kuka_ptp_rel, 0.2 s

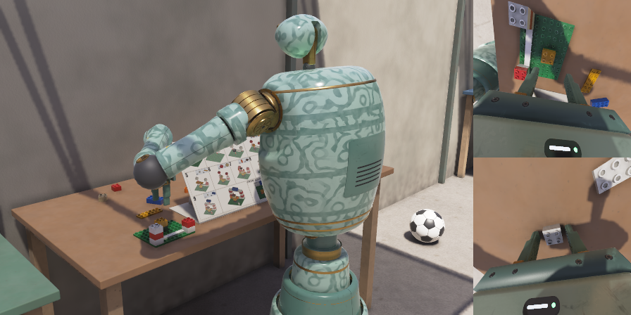R joints 71 56 -88 75 103 -78 -41, 499 -416 17, -1 1 -100, 99 -12 -1, 51. L joints 43 58 -43 113 105 -120 -5, 421 322 112, 0 1 -100, 100 3 0, 51. Torso joints 318. Base. Camera -875 1151 692, 71 -64 -28, -67 -74 -1

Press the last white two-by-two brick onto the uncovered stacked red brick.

R: PTP_REL {A1 -0.03, A2 -0.14, A3 0.01, A4 -0.23, A5 0.03, A6 0.00, A7 -0.09}
R: GRIP(21.5)
